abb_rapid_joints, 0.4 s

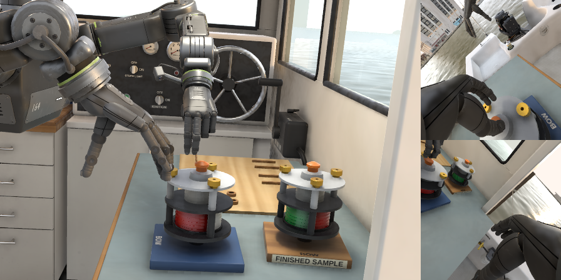R joints 138 100 -118 111 94 -74 -7, 423 -440 269, 0 1 -100, 94 34 0, 81, tips 13 -10 103, 18 89 104, 3 90 105, -11 90 102, -24 88 86. L joints 108 17 -107 100 103 -39 4, 458 -102 224, 1 -1 -100, -24 97 -1, 34, tips 12 -15 105, 20 -62 106, 5 -62 105, -8 -34 56, -18 -33 51. Torso joints 775. Base. Camera 596 -1068 467, -10 97 -23, 99 12 7
T_ROB_R: MoveAbsJ [138.0,100.0,-118.4,111.0,94.3,-73.7,-6.6], vmax, fine, tool0;
T_ROB_R: g_MoveTo 80.6;
T_ROB_R: Set_thumb [12.5,-10.4,103.3];
T_ROB_R: Set_index [17.7,89.0,104.3];
T_ROB_R: Set_middle [3.3,89.6,105.3];
T_ROB_R: Set_ring [-10.5,89.9,102.2];
T_ROB_R: Set_little [-23.7,87.8,85.8];
T_ROB_L: MoveAbsJ [108.4,16.9,-106.7,100.1,102.7,-38.6,4.3], vmax, fine, tool0;
T_ROB_L: g_MoveTo 33.8;
T_ROB_L: Set_thumb [12.3,-15.4,104.6];
T_ROB_L: Set_index [19.7,-61.5,105.5];
T_ROB_L: Set_middle [5.4,-62.1,105.3];
T_ROB_L: Set_ring [-8.5,-33.7,55.6];
T_ROB_L: Set_little [-17.9,-32.6,50.6];
Set_torso [774.5];
Set_base [0.0,0.0,0.0];

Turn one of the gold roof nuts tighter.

T_ROB_L: MoveAbsJ [115.6,14.7,-113.5,107.5,87.9,-34.2,35.3], vmax, fine, tool0;
T_ROB_L: g_MoveTo 28.6;
T_ROB_L: Set_thumb [12.8,-18.9,104.1];
T_ROB_L: Set_index [19.7,-60.1,105.0];
T_ROB_L: Set_middle [5.4,-59.9,104.8];
T_ROB_L: Set_ring [-8.4,-33.5,55.7];
T_ROB_L: Set_little [-17.9,-32.6,49.6];
Set_base [0.0,0.2,0.0];
